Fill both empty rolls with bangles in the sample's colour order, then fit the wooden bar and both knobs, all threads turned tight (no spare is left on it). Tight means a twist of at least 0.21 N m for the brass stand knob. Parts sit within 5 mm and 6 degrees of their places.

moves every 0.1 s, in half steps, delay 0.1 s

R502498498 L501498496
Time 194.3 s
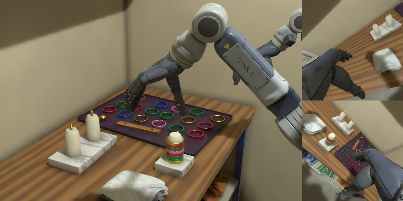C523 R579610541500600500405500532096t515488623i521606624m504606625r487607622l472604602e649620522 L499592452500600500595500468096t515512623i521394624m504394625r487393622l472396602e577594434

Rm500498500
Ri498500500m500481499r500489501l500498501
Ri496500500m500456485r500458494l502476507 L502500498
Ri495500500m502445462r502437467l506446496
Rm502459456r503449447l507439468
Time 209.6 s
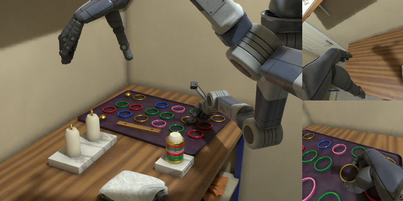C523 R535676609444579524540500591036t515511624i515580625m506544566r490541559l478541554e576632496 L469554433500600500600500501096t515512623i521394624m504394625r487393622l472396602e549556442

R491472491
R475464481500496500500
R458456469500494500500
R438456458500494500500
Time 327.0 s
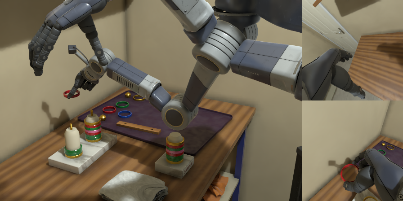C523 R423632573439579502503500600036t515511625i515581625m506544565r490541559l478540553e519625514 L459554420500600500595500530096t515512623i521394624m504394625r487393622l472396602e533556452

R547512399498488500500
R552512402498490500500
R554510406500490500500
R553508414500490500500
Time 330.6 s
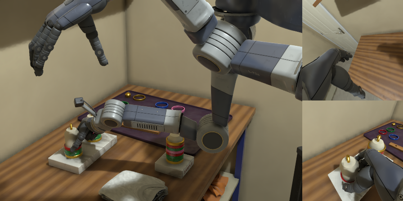C523 R429662535439579493489501599044t516506625i515587626m506544570r490540561l479539555e541633498 L459554421500600500595500530096t515512623i521394624m504394625r487393622l472396602e533556452

R534470502
R551448505500504500500m500500502r500500502
R564434514500508500500m500500501r500500502l500500501
R571446537500512500500m500500501
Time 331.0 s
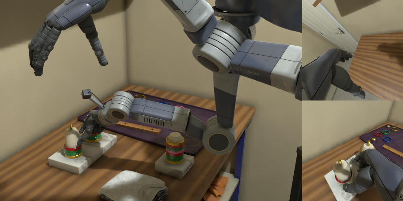C523 R437653536439579494491500600044t515506625i515587626m506544573r490540565l479538558e545634496 L459554421500600500595500530096t515512623i521394624m504394625r487393622l472396602e533556452

R572466561500516500500l500501501
R569488578500518500500
R564506587500518500500l500501501
R562512591500518500500
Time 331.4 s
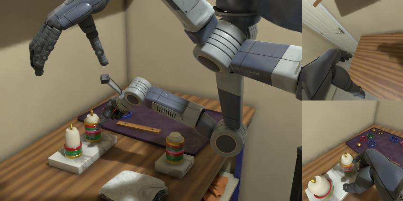C523 R452648550439579501503501600044t515506625i515587626m506544574r490540566l479539559e551634493 L459554421500600500595500530096t515512623i521394624m504394625r487393622l472396602e533556452

R562512589500518500500
R564510587502520500500
R567510584502520500500
R571512582500518500500
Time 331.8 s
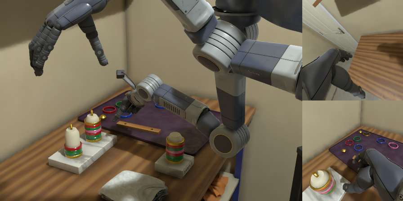C523 R466651571440579510517500598044t515506625i515587626m506544574r490540566l479539560e552634492 L459554421500600500595500530096t515512623i521394624m504394625r487393622l472396602e533556452

R573512579500518500500
R577512577502518500500
R580512574502518500500
R582510572500520502500
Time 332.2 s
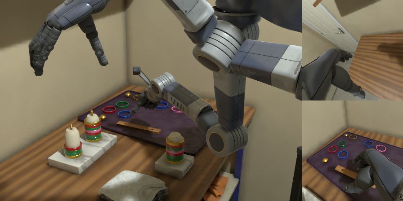C523 R482654589442579518530500595044t515506625i515587626m506544574r490540566l479539560e550634492 L459554421500600500595500530096t515512623i521394624m504394625r487393622l472396602e533556452

R582510570500520502500
R583512568500518500500
R587512567502518500500
R589512565502520500500e487498528
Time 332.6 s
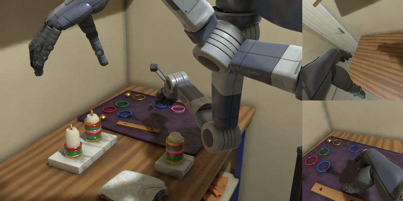C523 R500657605444579526543501590044t515506625i515587626m506544574r490540566l479539560e546634495 L459554421500600500595500530096t515512623i521394624m504394625r487393622l472396602e533556452

R589510563500520500500e488498534
R591510561500518498500e487496538
R588510559500518500500
R582510554500518500500
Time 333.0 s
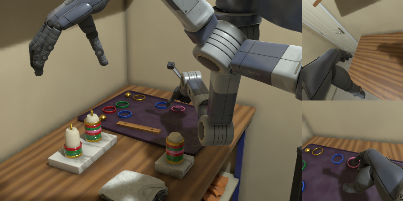C523 R520660620449579534556500583044t515506625i515587626m506544574r490540566l479539560e543633502 L459554421500600500595500530096t515512623i521394624m504394625r487393622l472396602e533556452

R570508545502514500500
R542504527502508500500
R515500506
hold
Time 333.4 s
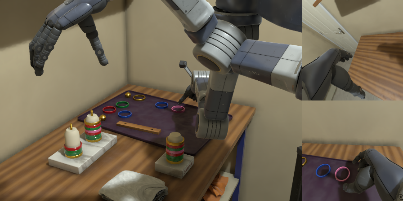C523 R532662628452579538562500578044t515506625i515587626m506544574r490540566l479539560e541632509 L459554421500600500595500530096t515512623i521394624m504394625r487393622l472396602e533556452

hold
hold
hold
R490526517
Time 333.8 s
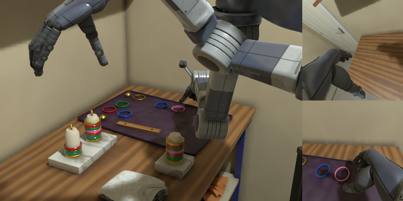C523 R532662628452579538563500578044t515506625i515587626m506544574r490540566l479539560e541632509 L459554420500600500595500530096t515512623i521394624m504394625r487393622l472396602e533556452

R478550535500502500500
R477554537
R480548529
R486538518
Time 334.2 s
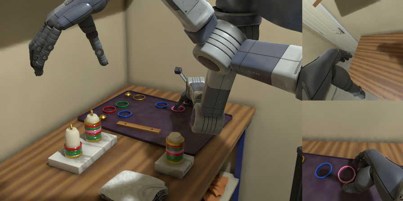C523 R527672635452579539563500578044t515506625i515587626m506544574r490540566l479539560e538630515 L459554421500600500595500530096t515512623i521394624m504394625r487393622l472396602e533556452

R493526509
R498512502
hold
R502502498
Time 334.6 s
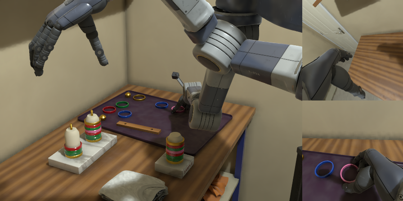C523 R526677637452579539563500578044t515506625i515587626m506544574r490540566l479539560e537629518 L459554420500600500595500530096t515512623i521394624m504394625r487393622l472396602e533556452

Rt499502500i500497500
Rt499509500i500489500
Ri500489500
Rt499509500i500491500
Rt499499500i500498500
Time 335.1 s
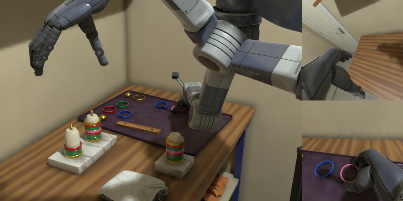C523 R526677637452579539563500577037t516510625i515581626m506544574r490540566l479539560e537629518 L459554421500600500595500530096t515512623i521394624m504394625r487393622l472396602e533556452

Rt500504499i501494499m500500498r500500498l500500498
Rm500500497r500500497l501500497
Rt499506499i500493499m500500497
Rt499508500m500500497r500500497l501501498
Ri500493500m500500497r500500497l500500498
hold
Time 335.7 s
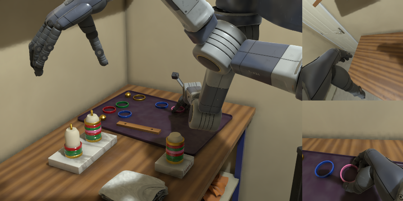C523 R525677637452579539563500577037t516510624i515579625m506544570r490540562l479540556e537629518 L459554421500600500595500530096t515512623i521394624m504394625r487393622l472396602e533556452

Rm500500497r500500497l500500498
R504498498
R504496498
R502492498m500501498r500501499l500501499
R500486498
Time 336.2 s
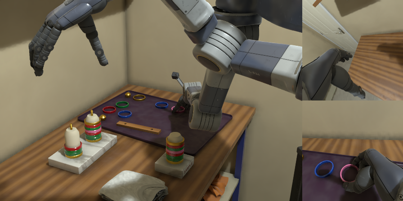C523 R526677637453579539563500577037t515510625i515579626m506544567r490540559l479540554e537629518 L459554421500600500595500530096t515512623i521394624m504394625r487393622l472396602e533556452

R499476494
R496470484500498500500r499501499
R485466464500492500500
R474464443500486500500
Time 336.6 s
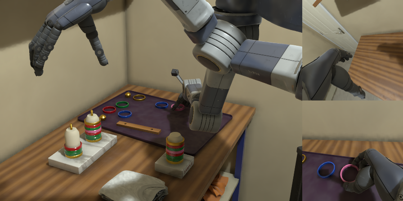C523 R525672635452579538563500578037t515510625i515579626m506545565r490541559l478541553e537630516 L459554421500600500595500530096t515512623i521394624m504394625r487393622l472396602e533556452

R464466426500484500500
R459470415500482502500
R456472409500480502500
R456472409500478500500
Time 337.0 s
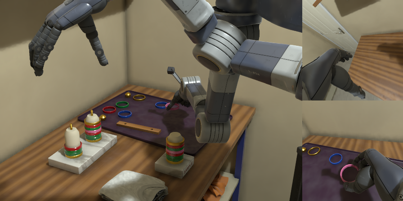C523 R517665620448579533554500584037t515510625i515579626m506545565r490541558l478541553e542633503 L459554421500600500595500530096t515512623i521394624m504394625r487393622l472396602e533556452

R454474411500478500500t502507500r500501500
R450474412498480502500
R444472414498480502500
R441472417500480500500
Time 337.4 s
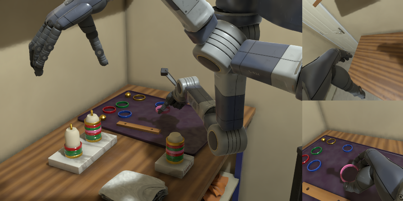C523 R506659600444579525540500592037t516510625i515579626m506545565r490542558l478541553e550634489 L459554421500600500595500530096t515512623i521394624m504394625r487393622l472396602e533556452

R439474419500480500500
R437474421500478502500
R434472424498478502500
R432472426498480500500
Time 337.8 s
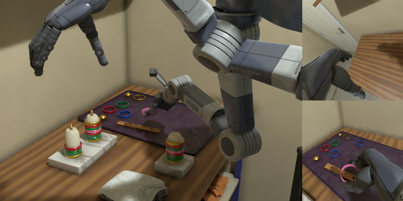C523 R492654582441579516526500597037t516510625i515579626m506545565r490542558l478541553e558633483 L459554421500600500595500530096t515512623i521394624m504394625r487393622l472396602e533556452

R430474428500480500500
R428474431500480500500t499507499
R427472433500480500500
R425472435500480502500
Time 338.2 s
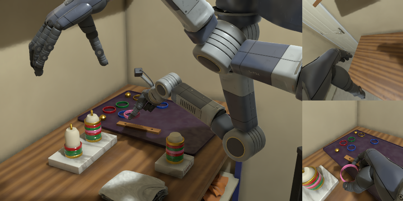C523 R476648565439579507511500599037t516510625i515579626m506545565r490542558l478541553e560633484 L459554421500600500595500530096t515512623i521394624m504394625r487393622l472396602e533556452

R423472435498480502500
R421472436498480500500
R421472438500480500500
R422472440500480500500
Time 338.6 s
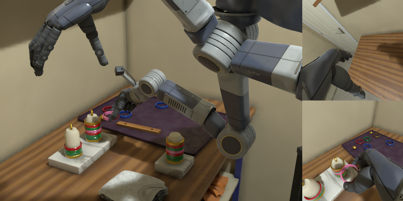C523 R458642551439579497496501600037t515510624i515579626m506545565r490542558l478541553e555634490 L459554421500600500595500530096t515512623i521394624m504394625r487393622l472396602e533556452

R428474445500482500500
R439478453500486502500
R466486472500492502500
R493494491500496500500
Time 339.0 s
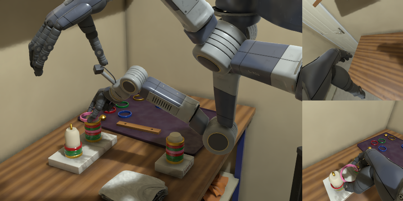C523 R442637539440579489483500599037t515510624i515579626m506545565r490542558l478541553e545634497 L459554421500600500595500530096t515512623i521394624m504394625r487393622l472396602e533556452

hold
hold
R471504494t501507500e478498519
R442514487e459494529
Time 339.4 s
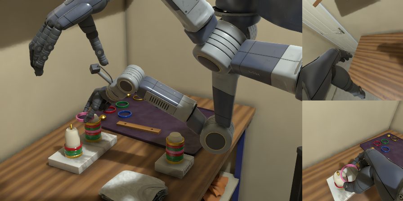C523 R441636538440579488481500598037t515510624i515579626m506545565r490542558l478541553e544634497 L459554421500600500595500530096t515512623i521394624m504394625r487393622l472396602e533556452

R446530491
R467542492
R487548494500500502500
R499548496
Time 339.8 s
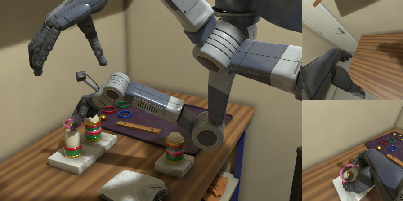C523 R430643536440579488481500598037t516510624i515579626m506545565r490542558l478541553e538633501 L458554421500600500595500530096t515512623i521394624m504394625r487393622l472396602e533556452

R504548498
R504548499
R502544500
R502536498
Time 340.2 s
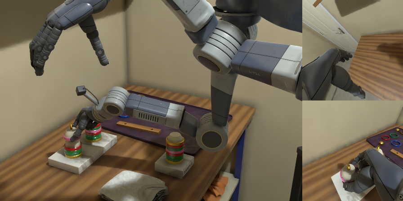C523 R429654535439579488481500598037t516510624i515580626m506545565r490542558l478541553e541633499 L459554421500600500595500530096t515512623i521394624m504394625r487393622l472396602e533556452

R502520498
hold
hold
hold
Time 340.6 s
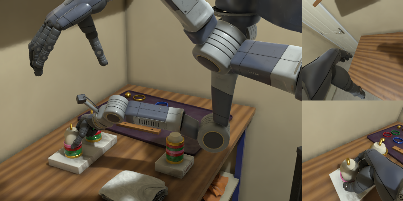C523 R429660535439579488481500598037t516510624i515579626m506545565r490542558l478541553e542633499 L459554421500600500595500530096t515512623i521394624m504394625r487393622l472396602e533556452

Rt500505500i500494499
Rt500502500i500498500
Rt500499500i500501500
Rt500498500i500503500
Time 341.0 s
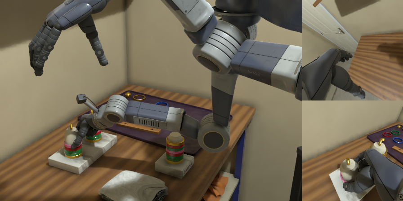C523 R429660535439579488481500598038t516509624i515580626m506545565r490542558l478541553e542633499 L459554421500600500595500530096t515512623i521394624m504394625r487393622l472396602e533556452

Rt500497500i500503500
Rt500496500i500504500
Rt500498500i501505500m500499504r500500502l500500502
Ri500504500m500500506l500500503
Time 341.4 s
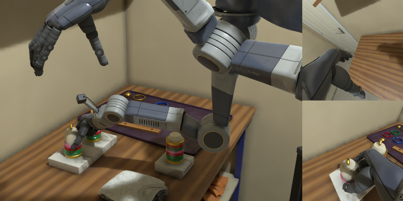C523 R429659535439579488481500598043t516506624i515584626m506545565r490542558l478541553e542633499 L459554421500600500595500530096t515512623i521394624m504394625r487393622l472396602e533556452

R506496499m500499507r500497504l501498505
R518486502t499500500i500501500r500498504l501498503
R533472506m500500503r500499505l501499503
R547448508
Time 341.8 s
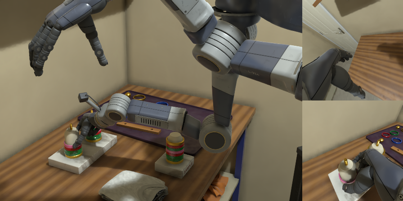C523 R431658536440579488481500598045t515506624i515587626m506543573r490540563l479539558e543634498 L459554421500600500595500530096t515512623i521394624m504394625r487393622l472396602e533556452

R556428509t500501500m500500501
R550410510
R537398505
R520392501500502500500
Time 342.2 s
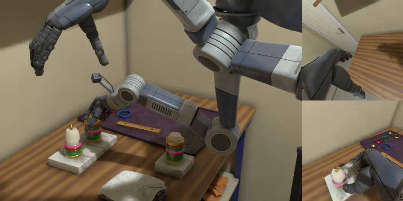C523 R442641538439579489481500598044t515506624i515587626m506544574r490540566l479539559e547634496 L459554421500600500595500530096t515512623i521394624m504394625r487393622l472396602e533556452

R506390501
R500390500
R501390504e422480551
R498402529500502500500
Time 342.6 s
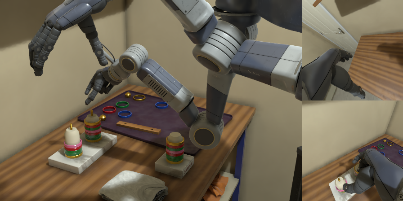C523 R443617538439579489482500598044t515506624i515587626m506544574r490540566l479539559e537632502 L459554421500600500595500530096t515512623i521394624m504394625r487393622l472396602e533556452

R493422557
R488454580
R485482599500502500500
R484494607
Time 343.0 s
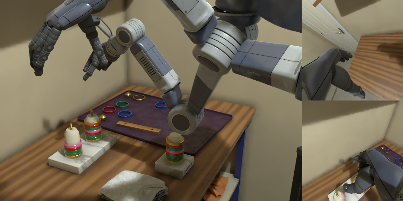C523 R441604553439579490484500599044t515506624i515587626m506544574r490540566l479539559e522626513 L459554421500600500595500530096t515512623i521394624m504394625r487393622l472396602e533556452

R486498607e484476544
R494498606500502502500e490476546
R502498607
R514498605
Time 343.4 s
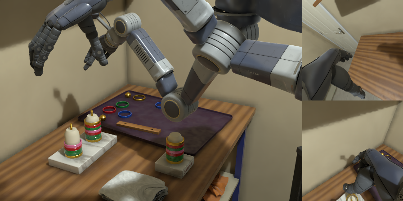C523 R438603577439579490485501599044t515506624i515587626m506544574r490540566l479539559e518621523 L459554421500600500595500530096t515512623i521394624m504394625r487393622l472396602e533556452

R524500604502504500500
R535500602
R547500599
R559500593500502502500
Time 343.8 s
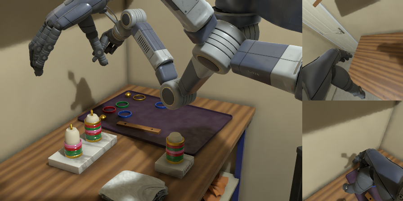C523 R443604600439579491486501599044t515506624i515587626m506544574r490540566l479539559e517615532 L459554421500600500595500530096t515512623i521394624m504394625r487393622l472396602e533556452

R566498586500504502500
R569498582e525480539
R571498582
R569504584502502500500
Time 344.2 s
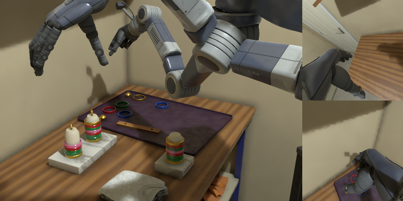C523 R457604620439579491487501599044t515506624i515587626m506544574r490540566l479539559e521611540 L459554421500600500595500530096t515512623i521394624m504394625r487393622l472396602e533556452

R563514585
R553532584
R541546581500504500500
R530552575
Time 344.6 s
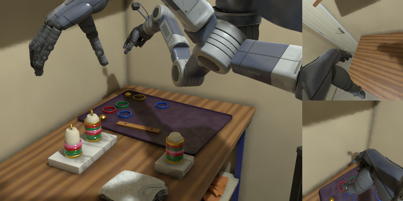C523 R470609639439579492488501599044t515506624i515587626m506544574r490540566l479539559e526604549 L459554421500600500595500530096t515512623i521394624m504394625r487393622l472396602e533556452

R522548562
R512528533
R505508507
hold
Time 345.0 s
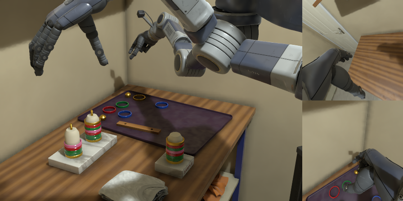C523 R473617650439579492489501599044t515506624i515587626m506544574r490540566l479539559e528598554 L459554421500600500595500530096t515512623i521394624m504394625r487393622l472396602e533556452

hold
hold
hold
R502500500 L504500499
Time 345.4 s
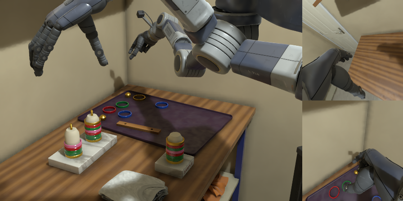C523 R473618650439579493489501599044t515506624i515587626m506544574r490540566l479539559e528598554 L459554420500600500595500530096t515512623i521394624m504394625r487393622l472396602e533556452

R502508498e502510502 L504510499e500512500
R504520498e502524502 L504522498e500524500
R504532498e500534500 L504532498e500534500
R502540500e500538500 L502540498e500542500
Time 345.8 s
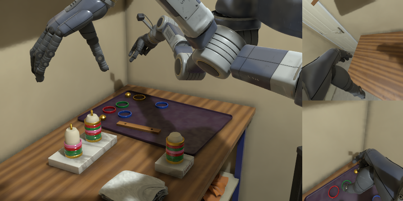C523 R473621650439579493489501599044t515506624i515587626m506544574r490540566l479539559e528601554 L459558421500600500595500530096t515512623i521394624m504394625r487393622l472396602e533559452

R502548498e500544500 L502550498e500550502
R504552498e500546498 L504556498e502554502
R504546498e500544498 L504548499e502550502
R502540498e500540500 L504540499e500542500
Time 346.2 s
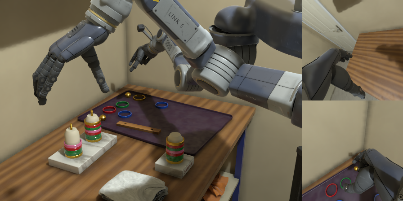C523 R473633650439579493489501599044t515506624i515587626m506544574r490540566l479539559e528611554 L459569421500600500595500530096t515512623i521394624m504394625r487393622l472396602e533569452

R502538500e500540502 L504538498e500540500
R504542499e500540500 L504544498e500544500
R504542498e498542500 L504544498e500546500
R502540498e498542500 L504540499e500544500
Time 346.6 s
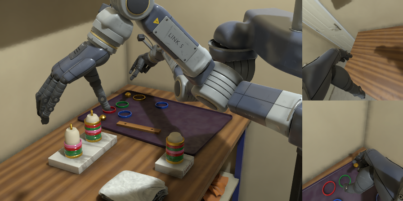C523 R473643650439579493489501599044t515506624i515587626m506544574r490540566l479539559e528620554 L459579421500600500595500530096t515512623i521394624m504394625r487393622l472396602e533579452

R502540498e500542500 L504540499e500544500
R504540498e500542500 L504542498e500544500
R504542498e500542500 L504544498e500544500
R502540500e500540500 L502542498e500544500
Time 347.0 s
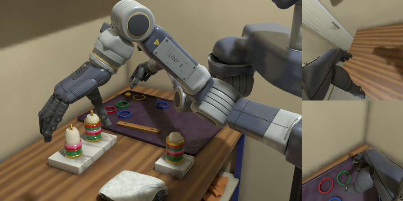C523 R473652650439579493489501599044t515506624i515587626m506544574r490540566l479539559e528630554 L459589421500600500595500530096t515512623i521394624m504394625r487393622l472396602e533589452

R502540500e500542500 L502542498e500544500
R504536498e500542500 L504538498e500540500
R504526498e498538502 L504528499e498532498
R502514500e498520500 L504514499
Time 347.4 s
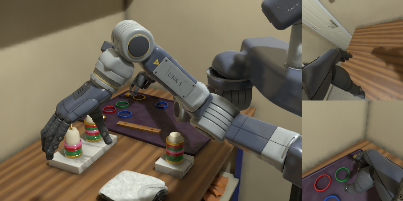C523 R473661650439579493489501599044t515506624i515587626m506544574r490540566l479539559e528640554 L459598421500600500595500530096t515512623i521394624m504394625r487393622l472396602e533598452

Re500502500
hold
hold
hold
